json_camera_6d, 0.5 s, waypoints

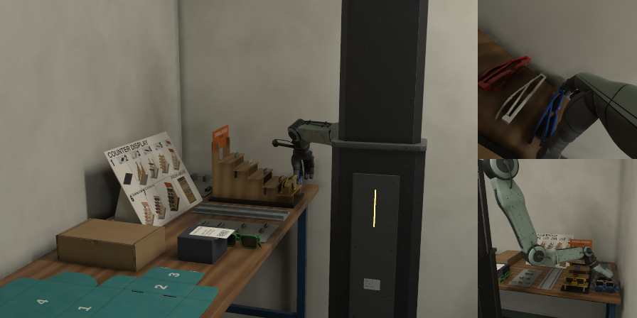R 249 88 2501, 1 98 21, 28 -21 94, 115, tips 19 -24 143, 27 135 145, 5 132 147, -16 130 143. Base. Camera 656, -1 -98 -21
{"arm": {"position": [0.249, 0.088, 2.501], "rotation": [-0.960, -0.046, 0.275, 0.279, -0.208, 0.938], "gripper": 0.115, "thumb": [0.019, -0.024, 0.143], "index": [0.027, 0.135, 0.145], "middle": [0.005, 0.132, 0.147], "ring": [-0.016, 0.130, 0.143]}, "base": [0.000, 0.000, 0.000]}

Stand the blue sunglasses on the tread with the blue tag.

{"arm": {"position": [0.249, 0.090, 2.501], "rotation": [-0.960, -0.044, 0.275, 0.279, -0.207, 0.938], "gripper": 0.115, "thumb": [0.020, -0.013, 0.145], "index": [0.027, 0.124, 0.148], "middle": [0.005, 0.129, 0.147], "ring": [-0.016, 0.128, 0.144]}, "base": [0.000, 0.000, 0.000]}
